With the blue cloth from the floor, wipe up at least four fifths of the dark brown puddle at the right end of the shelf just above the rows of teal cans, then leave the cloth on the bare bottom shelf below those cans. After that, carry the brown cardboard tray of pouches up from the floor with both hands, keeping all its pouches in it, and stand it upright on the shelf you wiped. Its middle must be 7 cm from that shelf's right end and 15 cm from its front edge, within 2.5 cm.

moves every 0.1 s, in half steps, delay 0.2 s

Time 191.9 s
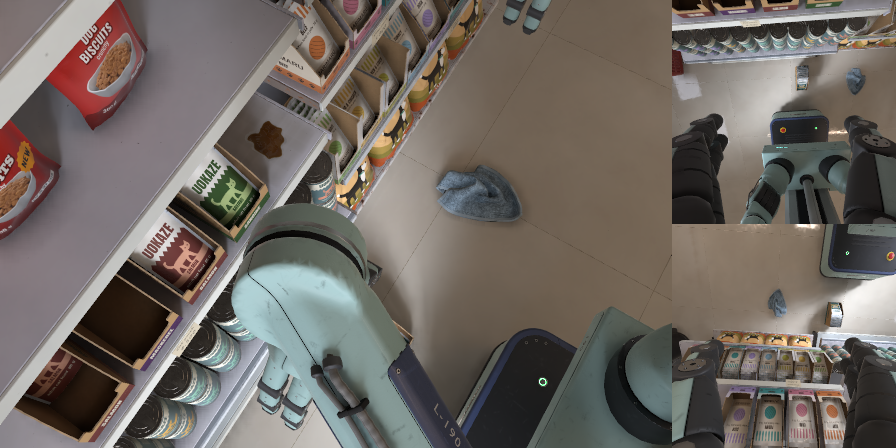C570 R571680407500600500446500416152t500408677i515590678m485590678e615651341 L492674277500600500554500584152t500592677i515409678m485409678e538639209

hold
R502512500t500504500i500497500m500497500
R502530500t500507500i500493500m500493500
R504554503t500510500i500490500m500490500
R506574503t500510500i500490500m500490500
R506592503t500509500i500490500m500490500
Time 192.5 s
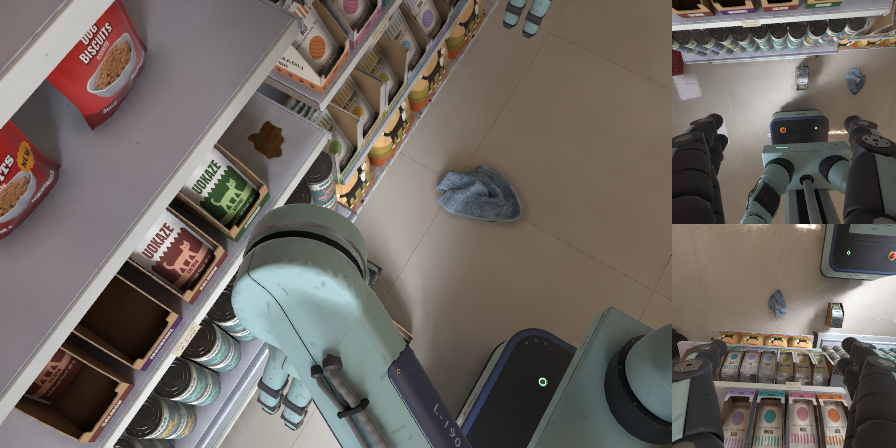C570 R571689408500600500446500416142t500417677i515581679m485581679e619649340 L492674277500600500554500584152t500592677i515409678m485409678e538639210

R508602503t500507500i500489500m500489500
R508606503t500506499i500490499m500490499
R508606503t500506499i500490499m500490499
R507606505t500506500i500490500m500490500
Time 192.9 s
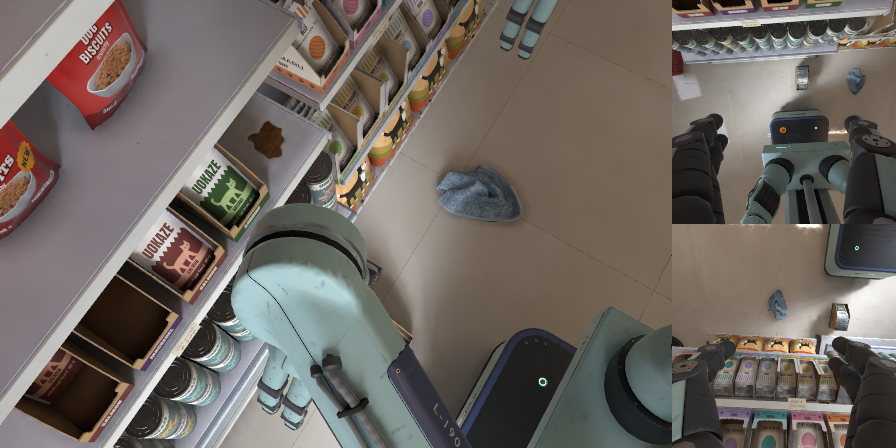C570 R573708408500600500446500416122t500426677i515570678m485570678e626647339 L492674277500600500554500584152t500592677i515409678m485409678e538639210

R509608505t500507500i500489500m500489500
R509608505t500508500i500488500m500488500
R510608503t500509500i500488500m500488500
R508606503t500509500i500488500m500488500
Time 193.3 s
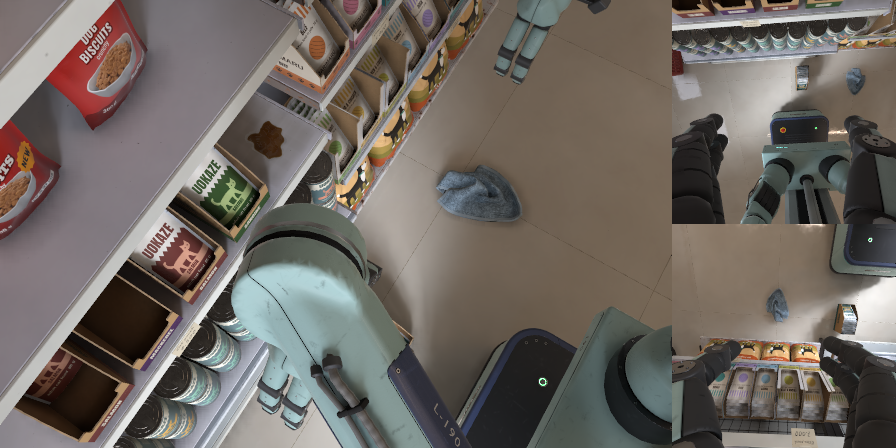C570 R574731409500600500446500416101t500434677i515557678m485557678e628648340 L492674277500600500554500584152t500592677i515409678m485409678e538639209

R507606505t500509500i500489500m500489500
R507608505t500509500i500495500m500495500
R510608503t500509500i500495500m500495500
R508606503t500509500i500496500m500496500
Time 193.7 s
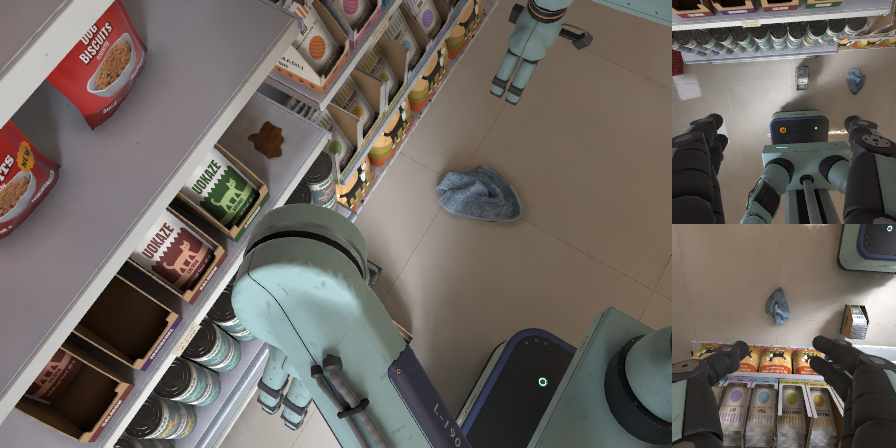C570 R576758410500600500446500416076t500446677i515545678m485545678e626652346 L492674277500600500554500584152t500592677i515409678m485409678e538639209

R508606503t500510500
R508608503t500503500i500497500m500497500
R510608503t500509499i500491499m500491499
R510608503t500502500i500499500m500499500
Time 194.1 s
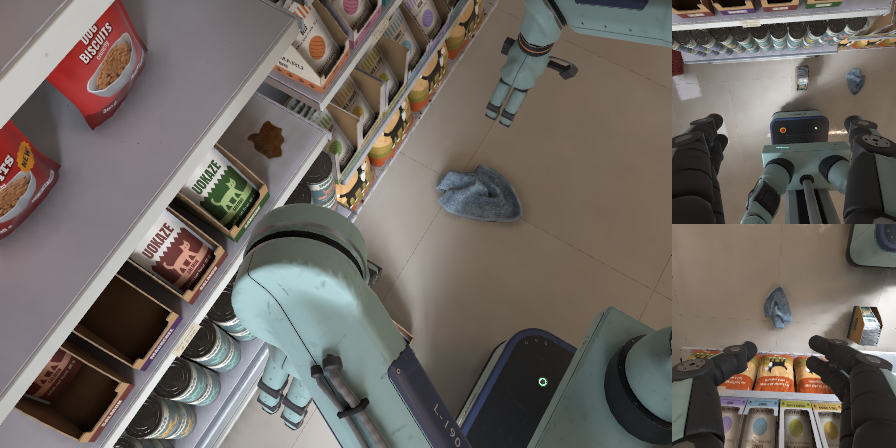C570 R578778411500600500446500416064t500455677i515541678m485541678e623659353 L492674277500600500554500584152t500592677i515409678m485409678e538639209

R507606505t500504500i500498500m500498500
R507606505t500500501i500504500m500504500
R510608503i500503500m500503500
R508608503t500499500
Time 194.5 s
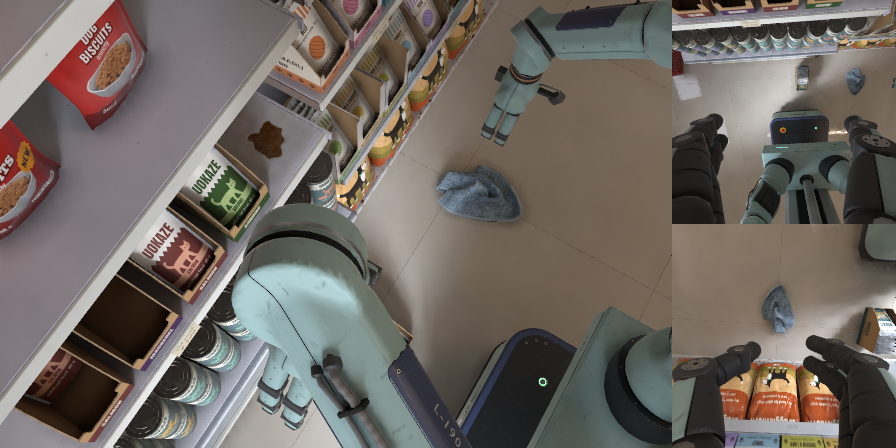C570 R579801412500600499446500416057t500459677i515538678m485538678e618669362 L492674277500600500554500584152t500592677i515409678m485409678e538639209

R508608503
R507606505
R509606505
R508608503
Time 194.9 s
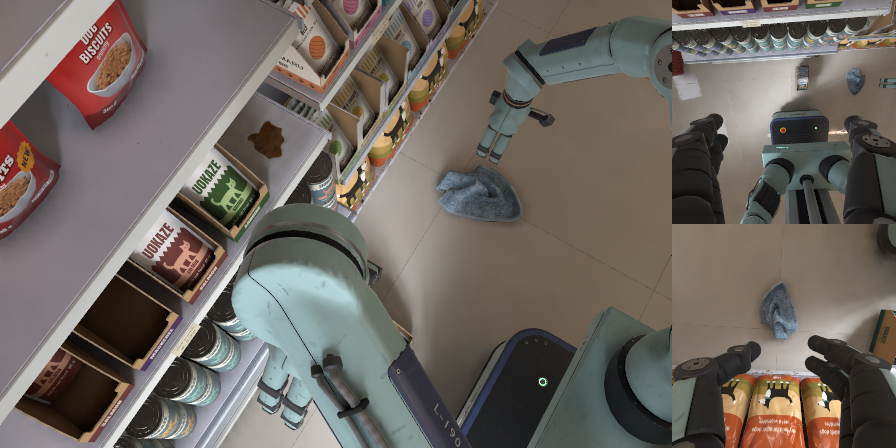C570 R581825413500600499446500416060t500458677i515540678m485540678e614684371 L492674277500600500554500584152t500592677i515409678m485409678e538639209

R508608503
R508602503
R507596505
R508580503
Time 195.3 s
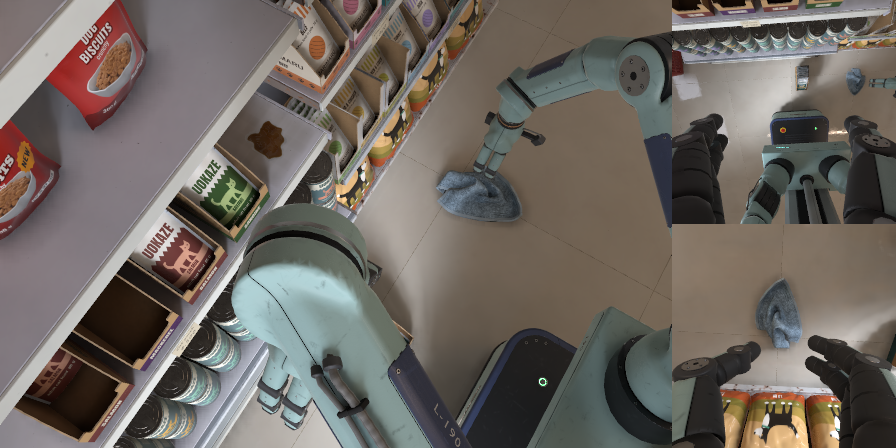C570 R583850414500600499446500416060t500458677i515540678m485540678e610702378 L492674277500600500554500584152t500592677i515409678m485409678e538639209

R504560503
R502534502
R502514500
hold
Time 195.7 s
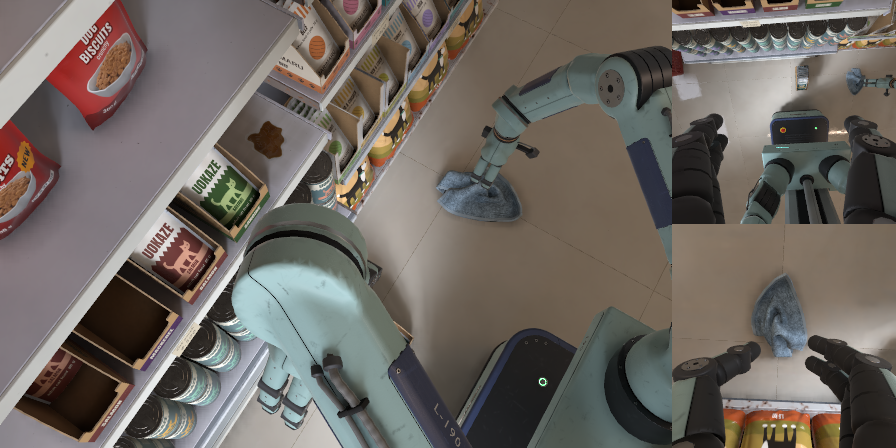C570 R584861414500600500446500416060t500458677i515540678m485540678e609713381 L492674277500600500554500584152t500592677i515409678m485409678e538639209

hold
hold
hold
R500500500
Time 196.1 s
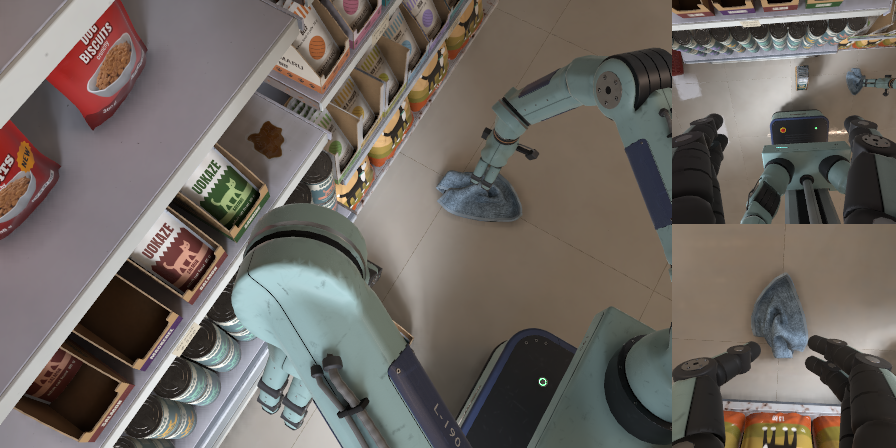C570 R584861414500600500446500416060t500458677i515540678m485540678e609713381 L492674277500600500554500584152t500592677i515409678m485409678e538639209

R500508500e496508499 L500510500e500510500
R500524500e496524499 L500524500e500524500
R500540500e498540500 L500540500e500536498
R500550500e500550502 L500550500e501540494
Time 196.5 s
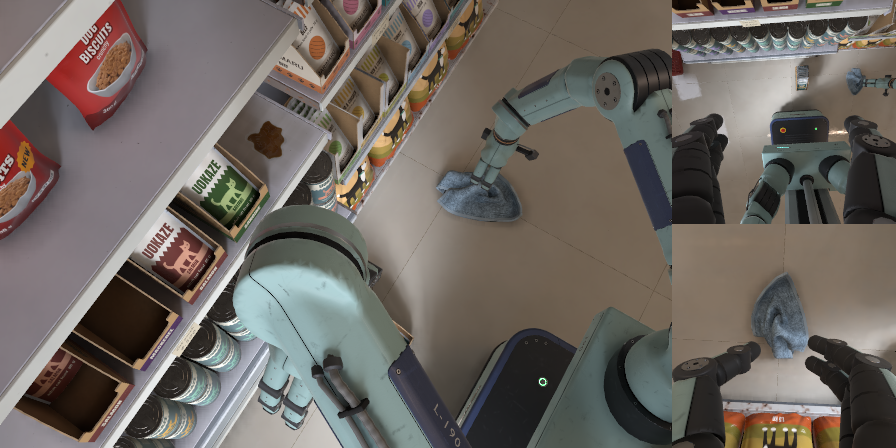C570 R584865414500600500446500416060t500458677i515540678m485540678e608716380 L492677277500600500554500584152t500592677i515409678m485409678e538642209

R500548500e500548502 L500550498e501540494
R500544500e500546500 L500544498e501540496
R500540500e500542500 L500538500e500542500
R500542500e500542500 L500540500e500542502
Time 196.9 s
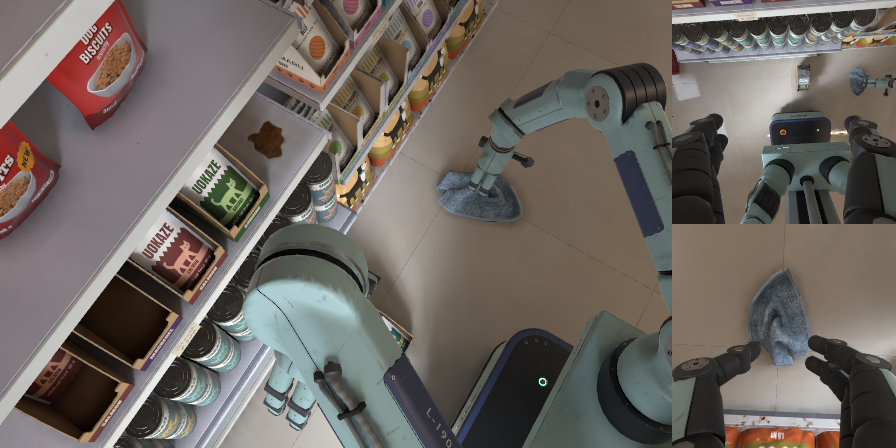C570 R584874414500600500446500416060t500458677i515540678m485540678e608726381 L492687277500600500554500584152t500592677i515409678m485409678e538650208

R500540500e498540500 L500540500e500542502
R500540500e498540500 L500540500e500542500
R500536500e500538500 L500538500e500542502
R500528500e502530498 L500530500e499544506
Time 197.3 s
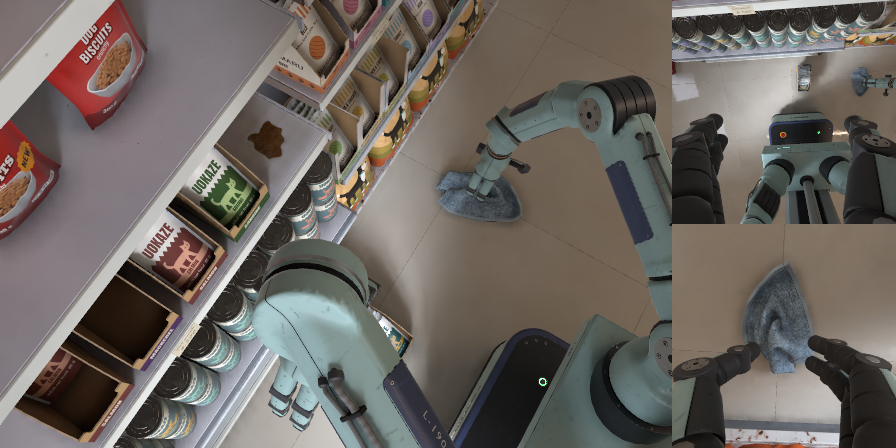C570 R584883414500600500446500416060t500458677i515540678m485540678e608735381 L492695277500600500554500584152t500592677i515409678m485409678e538659209

R500512500 Le499528506
L500502500
hold
hold
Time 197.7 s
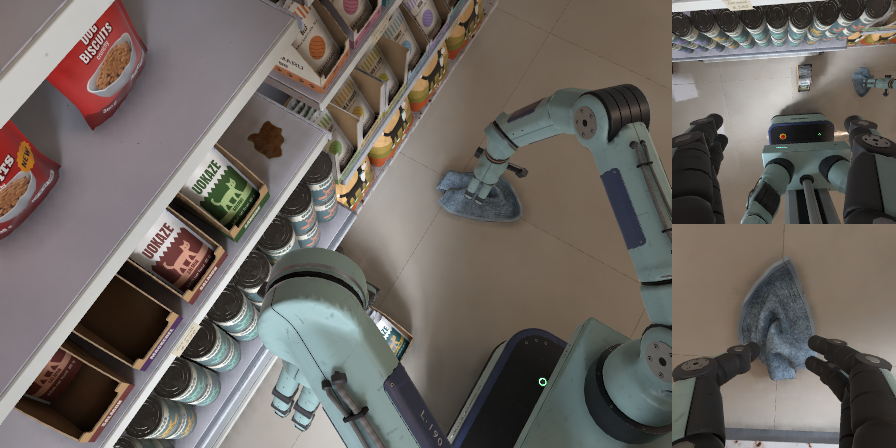C570 R584886414500600500446500416060t500458677i515540678m485540678e609738380 L492699277500600500554500584152t500592677i515409678m485409678e538665210

hold
R500504500
R500518500
R502536500
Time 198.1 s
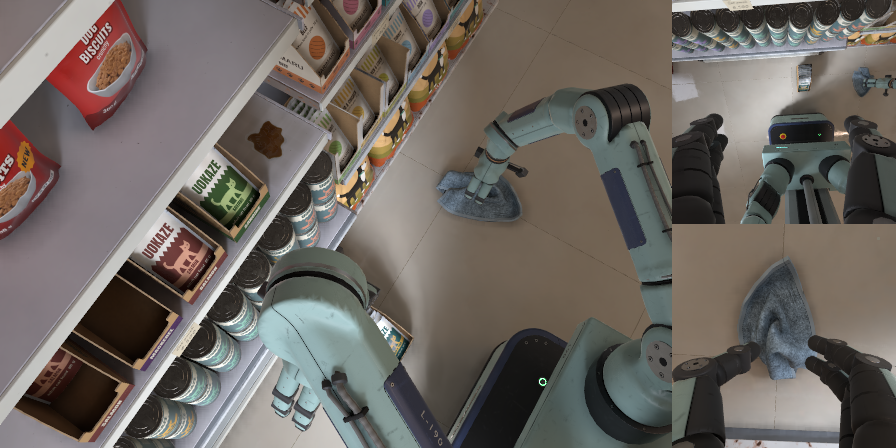C570 R584887414500600500446500416060t500458677i515540678m485540678e608739380 L492699277500600500554500584152t500592677i515409678m485409678e538665209

R504560503
R506576501
R506578501
R506568501
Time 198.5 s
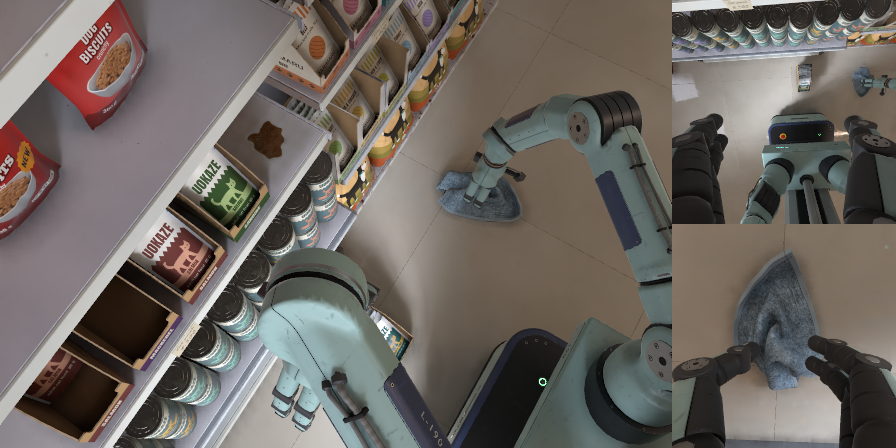C570 R585899414500600500446500416060t500458677i515540678m485540678e608750382 L492699277500600500554500584152t500592677i515409678m485409678e538665209

R504552501
R500534500
R500518500
hold
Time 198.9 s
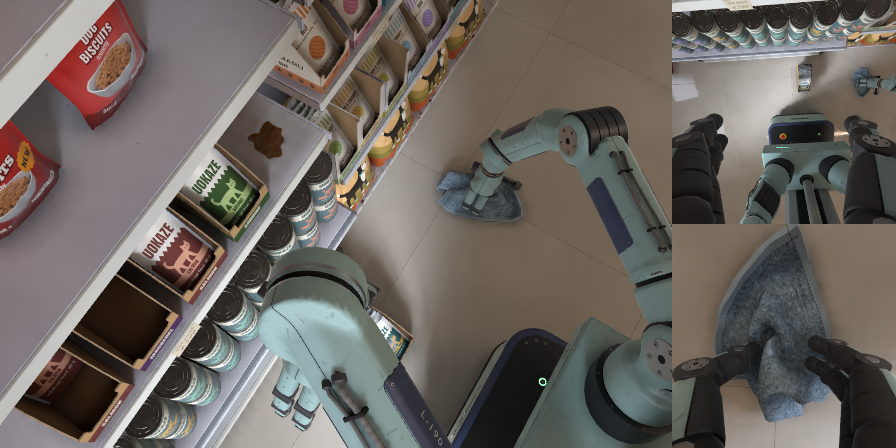C570 R585909415500600500446500416060t500458676i515541678m485541678e608761382 L492699277500600500554500584152t500592677i515409678m485409678e538665209

R498508498
R498506498
Ri500499501m500499501
Rt500499501
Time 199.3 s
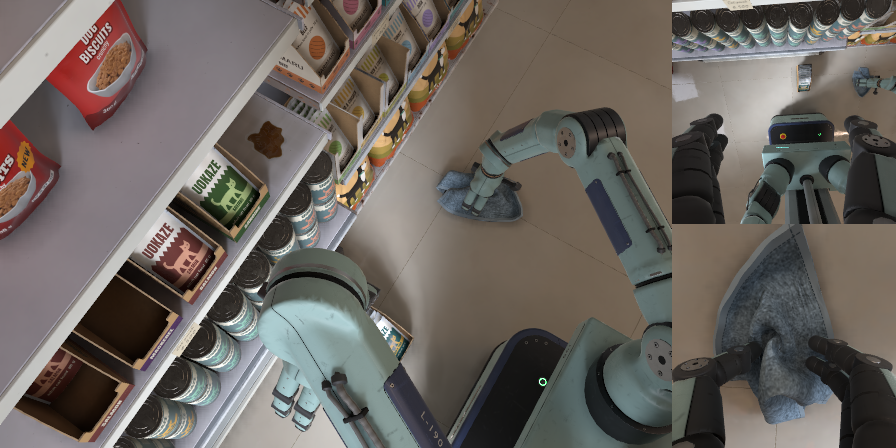C570 R586909415500600501446501416060t500458676i515541678m485541678e607760382 L492699277500600500554500584152t500592677i515409678m485409678e538665209

hold
hold
Rt500501501i500498500m500498500
Rt500504500i500495500m500495500
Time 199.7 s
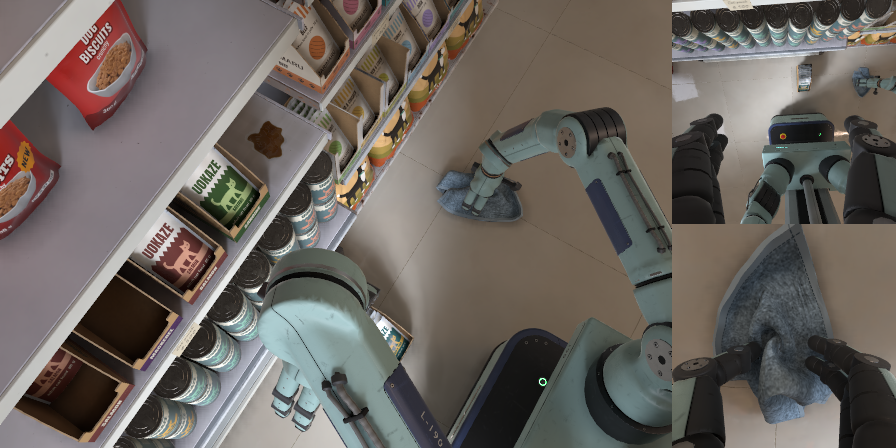C570 R585909415500600500446501416060t500458676i515541678m485541678e607760382 L492699277500600500554500584152t500592677i515409678m485409678e538665209

Rt500505500i500494500m500494500
Rt500505500
Rt500501500i500494500m500494500
Ri500494500m500494500
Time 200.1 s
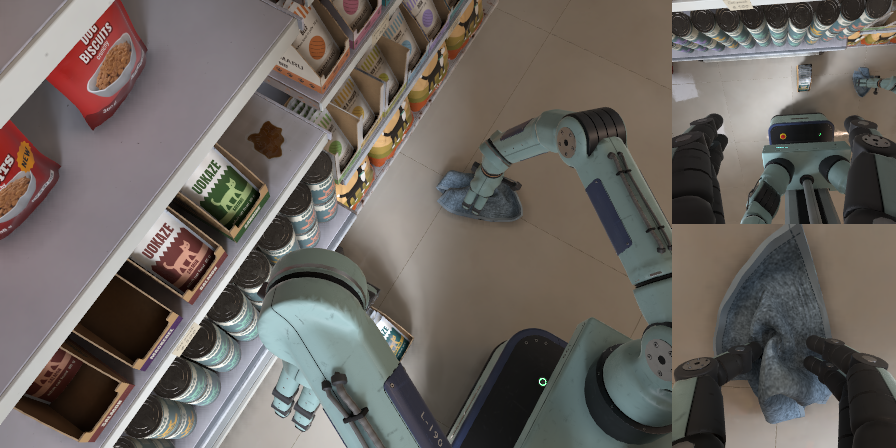C570 R585909415500600501446501416054t500460677i515537679m485537678e607760382 L492699277500600500554500584152t500592677i515409678m485409678e538665209

Ri500494500m500494500
Ri500494500m500494500
Ri500494500m500494500
Ri500494500m500494500
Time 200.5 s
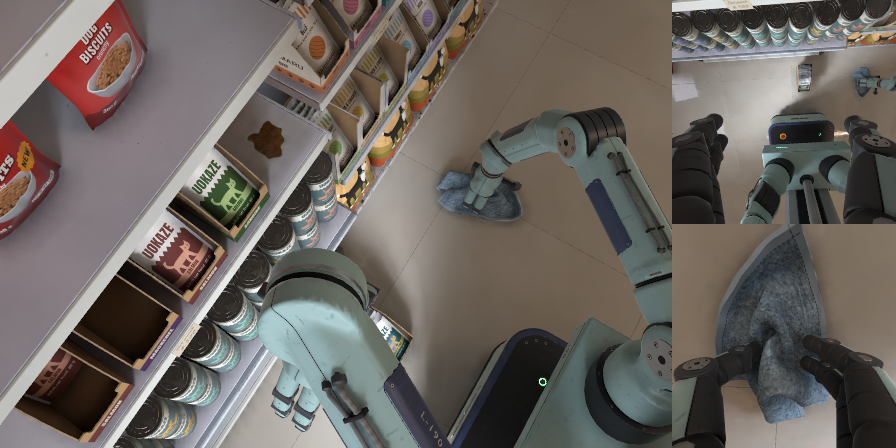C570 R585909415500600501446501416050t500459677i515531679m485532679e607760382 L492699277500600500554500584152t500592677i515409678m485409678e538665209

Ri500494499m500494499
Rt500501500i500493499m500494499
Rm500494500
Ri500495500m500495500
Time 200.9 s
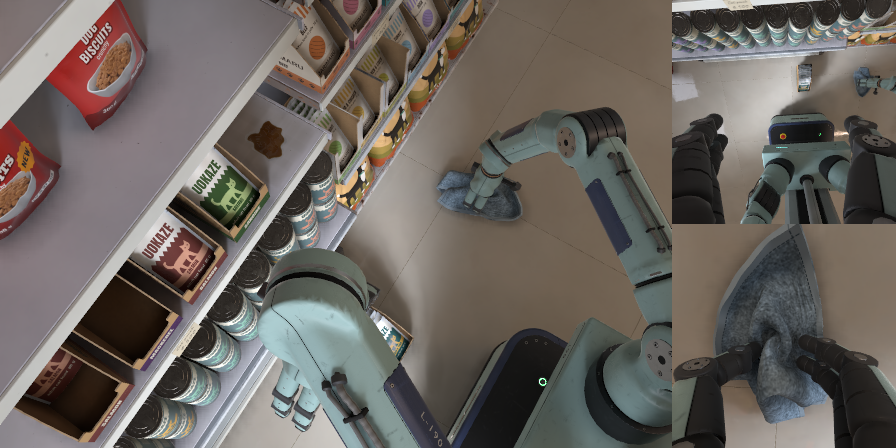C570 R585909415500600501446501416045t500459677i515526678m485527678e607760382 L492699277500600500554500584152t500592677i515409678m485409678e538665209

Ri500495500m500495500
Ri500495500m500494500
Ri500495500
Ri500495500m500495500
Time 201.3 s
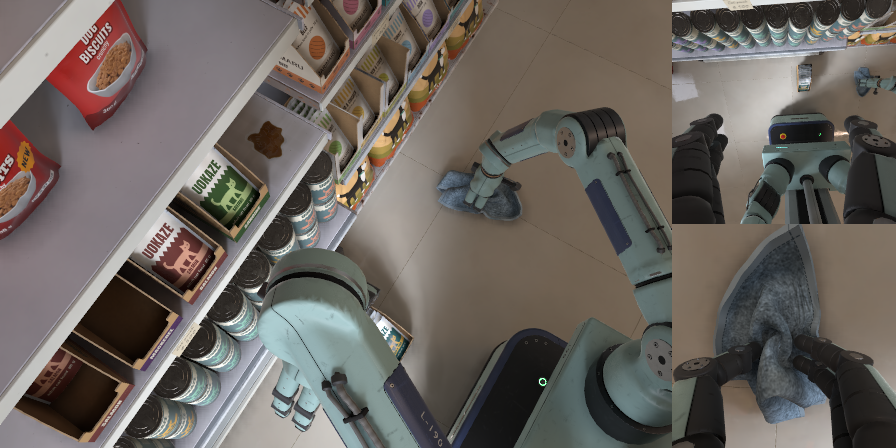C570 R585909415500600501446501416040t500459676i515521678m485522678e607760382 L492699277500600500554500584152t500592677i515409678m485409678e538665209

Ri500495500m500494500
Ri500495500m500494500
Ri500495500m500494500
Ri500494500m500494499
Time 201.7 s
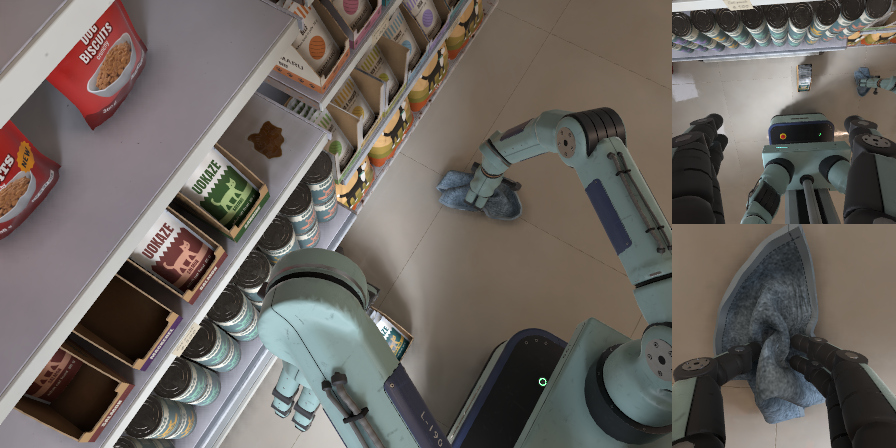C570 R585909415500600501446501416035t500459676i515516678m485516679e607760382 L492699277500600500554500584152t500592677i515409678m485409678e538665209

Ri500494499m500493499
Ri500494499
Ri500494500m500495500
Rm500495500
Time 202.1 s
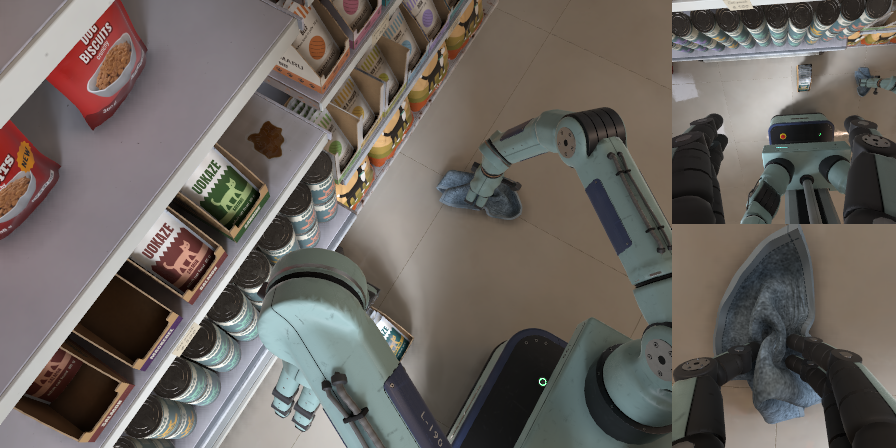C570 R585909415500600501446501416028t500459676i515510678m485510678e607760382 L492699277500600500554500584152t500592677i515409678m485409678e538665209

Ri500495500m500495500
Ri500495500m500495500
Rt500503500i500497499m500498499
Rt500512498i500492496m500492496
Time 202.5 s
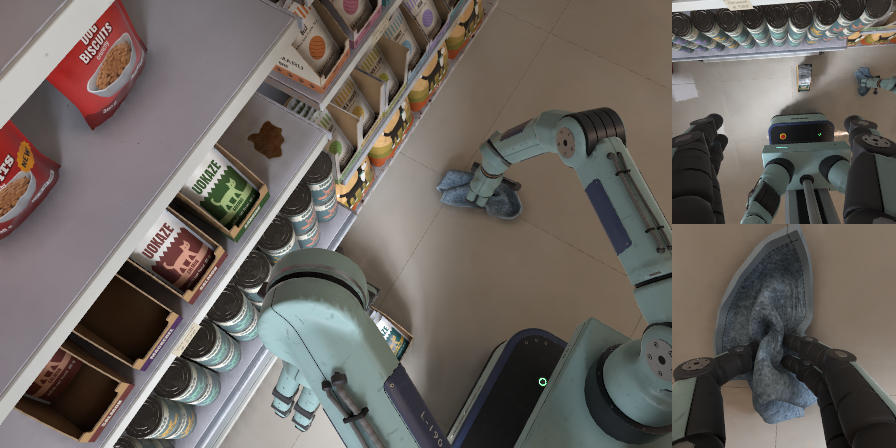C570 R585909415500600501446501416024t500459676i515505678m485506678e607760382 L492699277500600500554500584152t500592677i515409678m485409678e538665209

Rt500520495i500487493m500487493
R499506496t500523494i500486493m500486493
Rt500518495i500489495m500489495
Rt500513497i500491497m500491497
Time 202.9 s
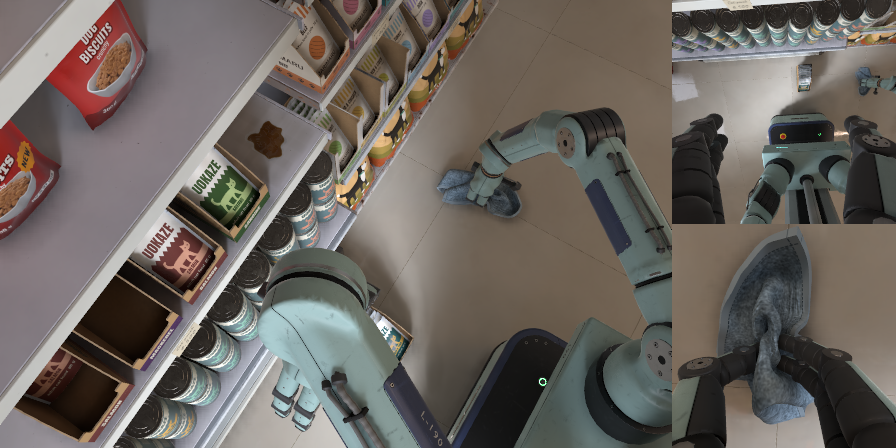C570 R585910415500600501446501416001t500472674i515496673m485496673e607761382 L492699277500600500554500584152t500592677i515409678m485409678e538665209

R499500496t500513497
R499484496t500514496
R497464494t500515495
R495436493m500492496
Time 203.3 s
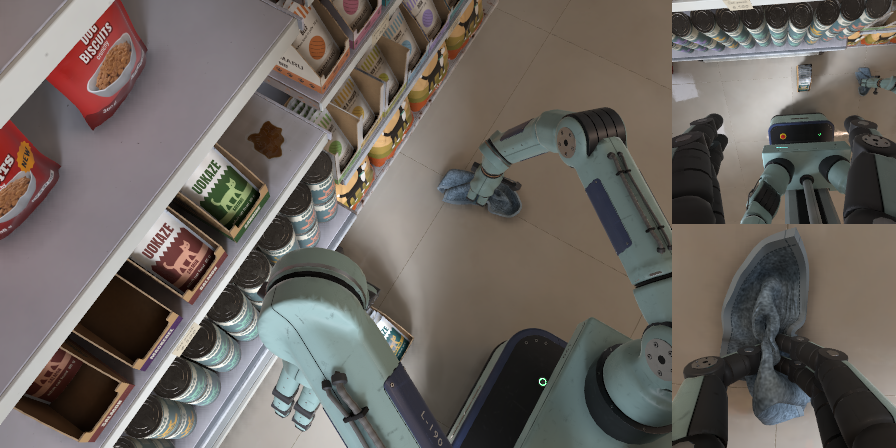C570 R585909415500600500446500416000t500473674i515495675m485495674e607759382 L492699277500600500554500584152t500592677i515409678m485409678e538665209

R495414493
R493398491
R490390487
R486388484500502502500
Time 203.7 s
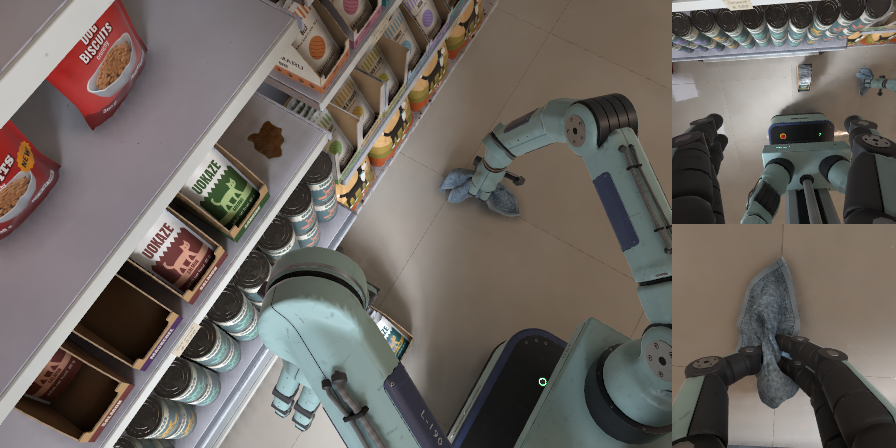C570 R584892413500600501446500416000t500474674i515495675m485495674e608743381 L492699277500600500554500584152t500592677i515409678m485409678e538665210

R484390484502502502500
R480390483502502502500
R474390480501502504500
R473394478503504506500
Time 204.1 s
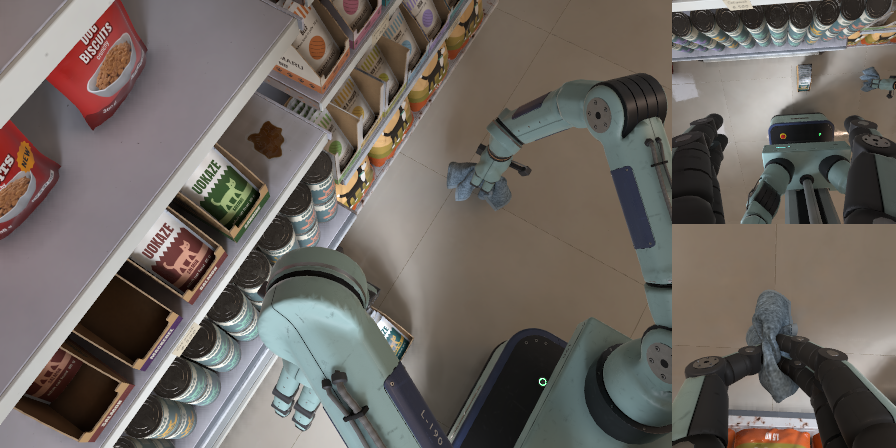C570 R580865409498600503445501417000t500474674i515495675m485495674e609721375 L492699277500600500554500584152t500592677i515409678m485409678e538665210

R471396476505506507500
R467396474505506507500
R463398473505506509500
R461400471507506509500
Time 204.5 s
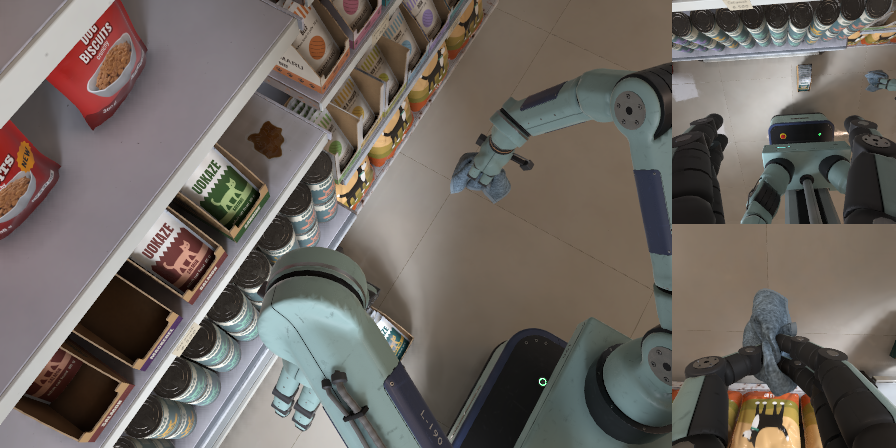C570 R573843404492599507442501419000t500474674i515495675m485495674e612701365 L492699277500600500554500584152t500592677i515409678m485409678e538665210

R461400471507508509500
R459398470507508509500
R459400470507506509500e515436435
R459400470507506509500
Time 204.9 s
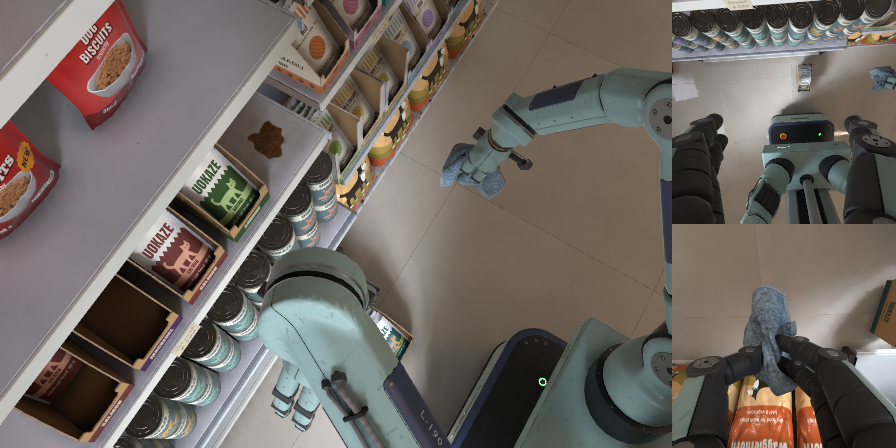C570 R565821398486598513437501422000t500474674i515495675m485495674e615685353 L492699277500600500554500584152t500592677i515409678m485409678e538665210

R459400470507508509500
R459400470509508509500
R459400470509506511500
R459400472509504511500
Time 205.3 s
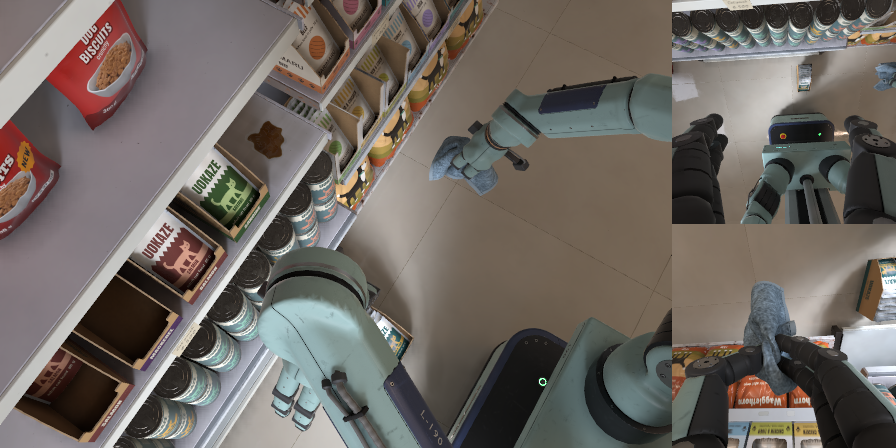C570 R557802392481596519433502426000t500474674i515495675m485495674e620673339 L492699277500600500554500584152t500592677i515409678m485409678e538665210

R461400473509504511500
R461400473508502513500
R461400475510502513500
R461400477512500516500t500514495
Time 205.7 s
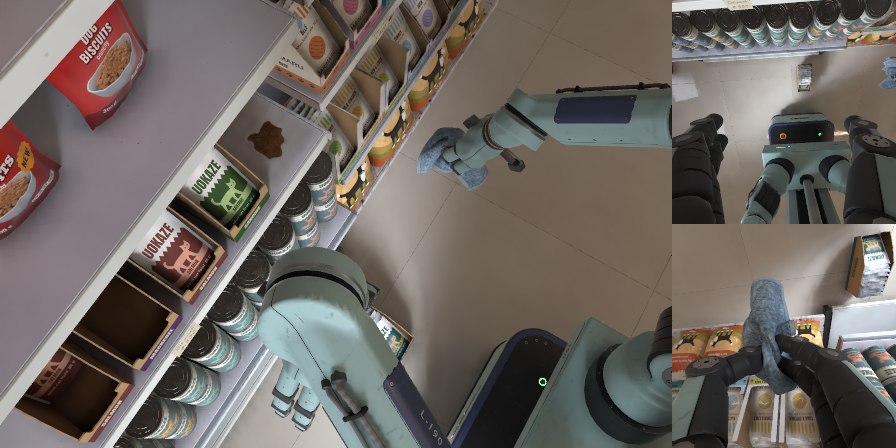C570 R548780386472592526431500427000t500474674i515495675m485495674e630666328 L492699277500600500554500584152t500592677i515409678m485409678e538665210

R461398477514498518500
R463398477514496518500
R462398479516494518500
R462398481517492520500
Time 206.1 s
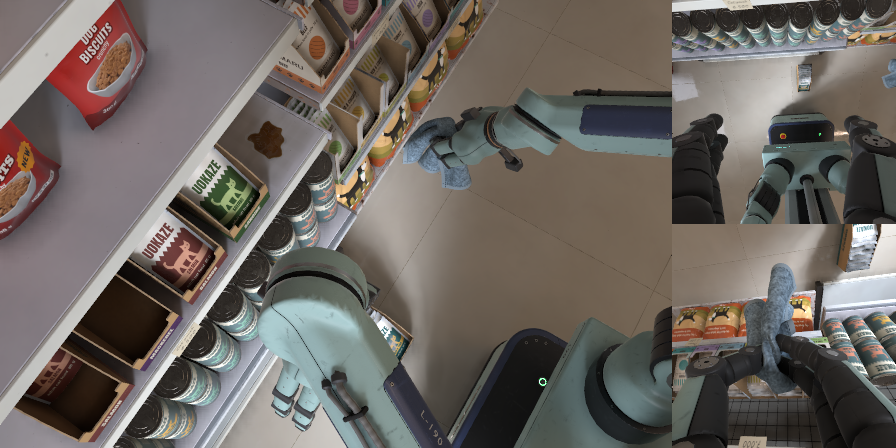C570 R540758381461585535432499427000t500474674i515495675m485495674e640663321 L492699277500600500554500584152t500592677i515409678m485409678e538665210

R462398481517490522500
R462400483519490523500
R464400483519488525500
R466404485519488525500
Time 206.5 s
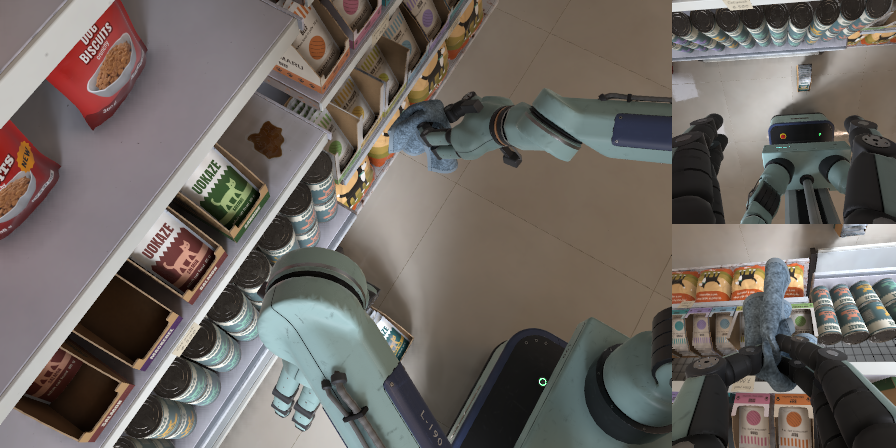C570 R530734377444571543438499422000t500474674i515495675m485495675e648663317 L492699277500600500554500584152t500592677i515409678m485409678e538665210

R468410486519488523500
R473430488516490518500
R483448492510492513500
R490472497505496507500
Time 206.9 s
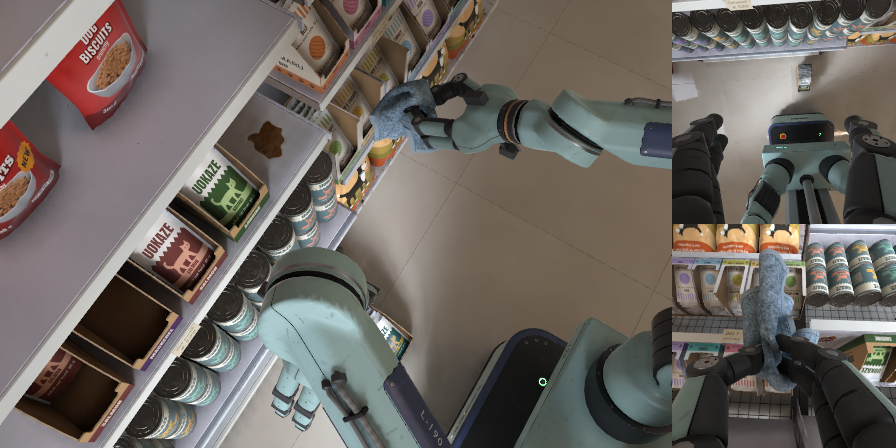C570 R524717375432558545444500417000t500474674i515495675m485495675e654663314 L492699277500600500554500584152t500592677i515409678m485409678e538665209

hold
hold
hold
hold
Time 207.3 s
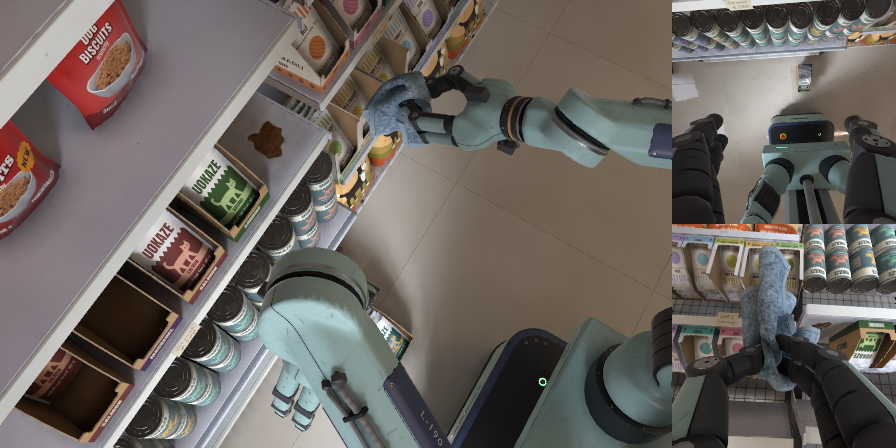C570 R523714374430555546445500416000t500474674i515495675m485495675e655663314 L492699277500600500554500584152t500592677i515409678m485409678e538665209

hold
hold
hold
hold
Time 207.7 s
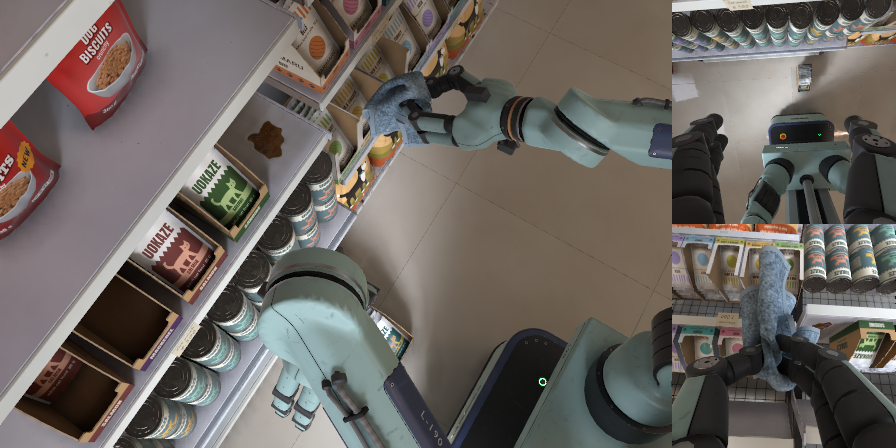C570 R523714374430555546445500416000t500474674i515495675m485495675e655663314 L492699277500600500554500584152t500592677i515409678m485409678e538665209

hold
hold
hold
hold
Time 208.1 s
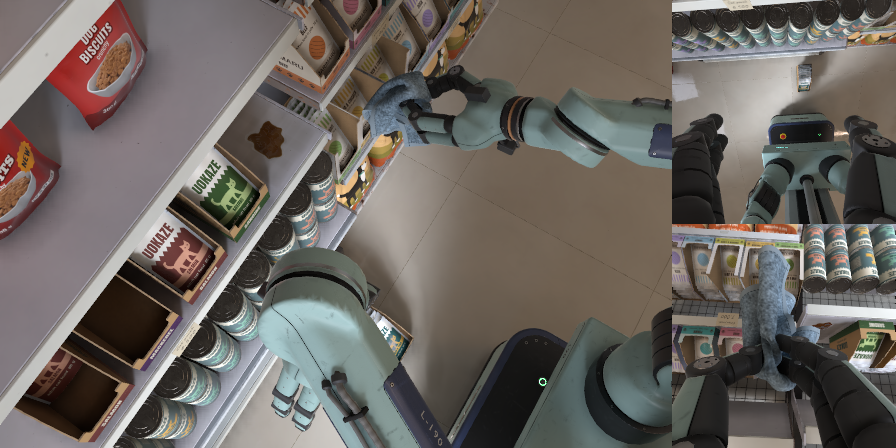C570 R523714374430555546445500416000t500474674i515495675m485495675e655663314 L492699277500600500554500584152t500592677i515409678m485409678e538665209

hold
hold
hold
hold
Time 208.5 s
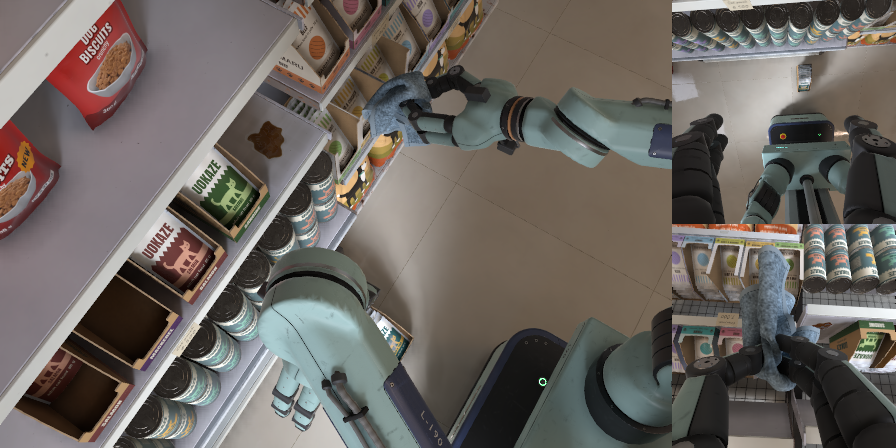C570 R523714374430555546445500416000t500474674i515495675m485495675e655663314 L492699277500600500554500584152t500592677i515409678m485409678e538665209

hold
R485502494500500498500
R466504485499498496500
R445506477495498493500
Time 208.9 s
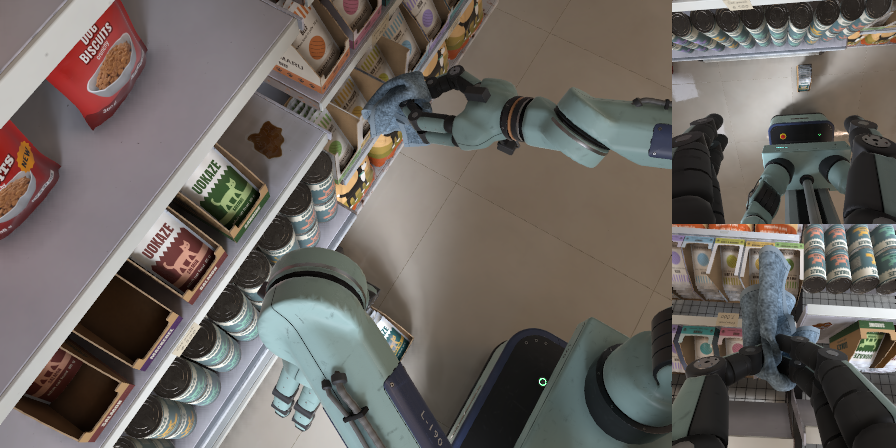C570 R521714373430556545446500416000t500474674i515495675m485495675e654663314 L492699277500600500554500584152t500592677i515409678m485409678e538665209

R431506471493498491500
R418510467494496487500
R410512466494496487500
R404512477493496489500
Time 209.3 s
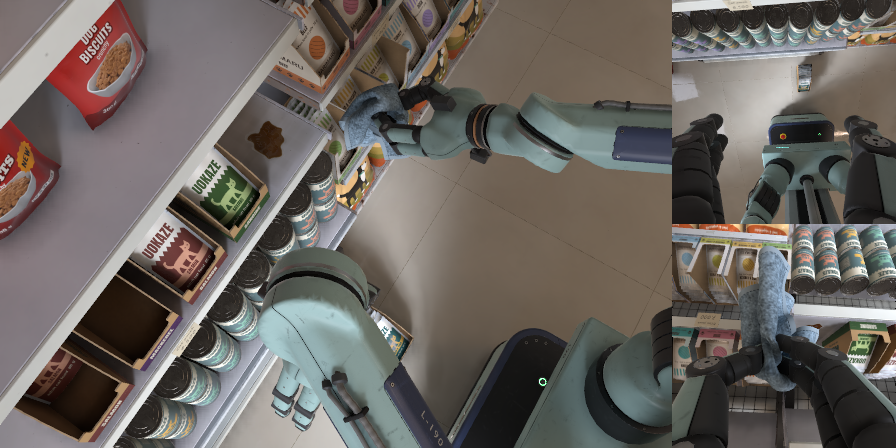C570 R505716367434563541448500415000t500474674i515495675m485495675e640662318 L492699277500600500554500584152t500592677i515409678m485409678e538665209

R401510489495494493500
R404512512497494496500
R410514528498496498500
R423528532500496500500
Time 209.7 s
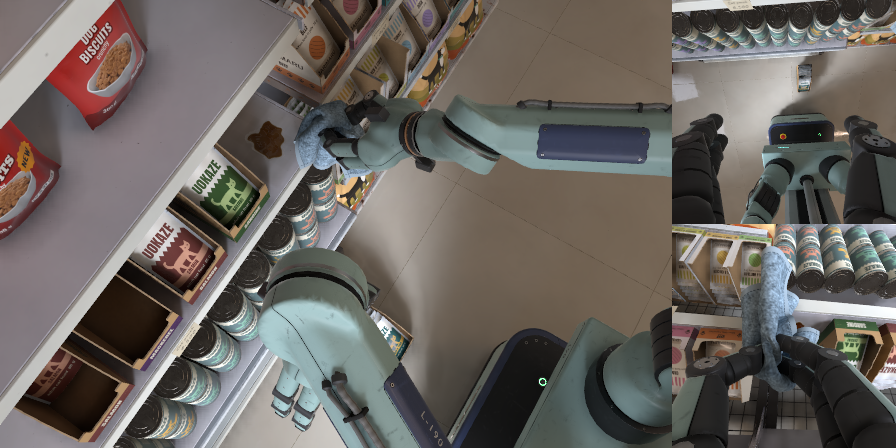C570 R485719367437569536450500413000t500475674i515495675m485495675e618665322 L492699277500600500554500584152t500592677i515409678m485409678e538665209

R440544528500496500500
R461556521500498500500
R476560515498500498500
R489554509
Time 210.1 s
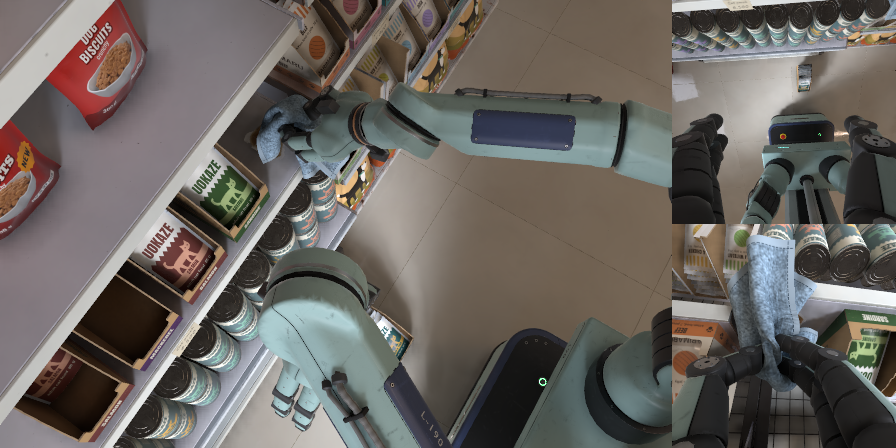C570 R473729372437570534452500412000t500475674i515495675m485495675e603671326 L492699277500600500554500584152t500592677i515409678m485409678e538665209

R493542505
R498522502500500500500
hold
R500502500
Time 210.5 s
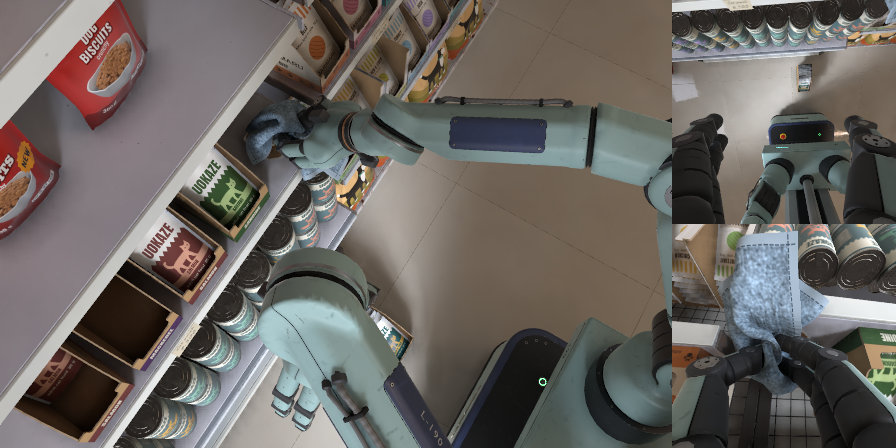C570 R472736373438571534452500412000t500475674i515495675m485495675e600672327 L492699277500600500554500584152t500592677i515409678m485409678e538665209

hold
hold
hold
hold
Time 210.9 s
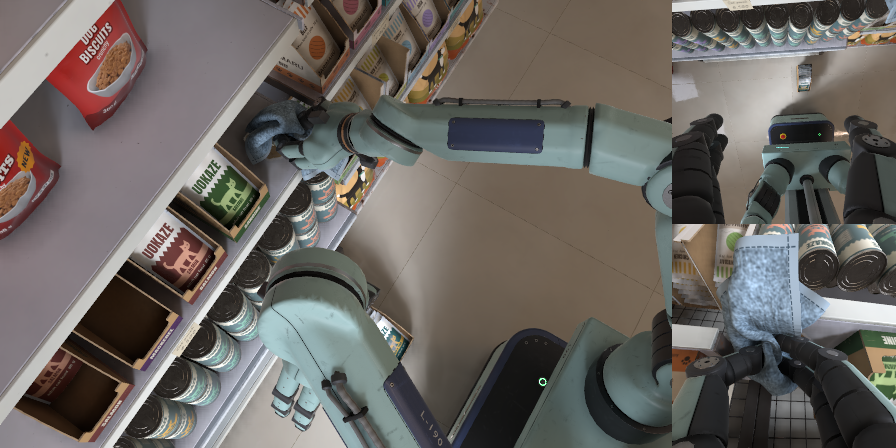C570 R472736373438571534452500412000t500475674i515495675m485495675e600673327 L492699277500600500554500584152t500592677i515409678m485409678e538665209

R494506503
R487510508
R476506517
R465502524
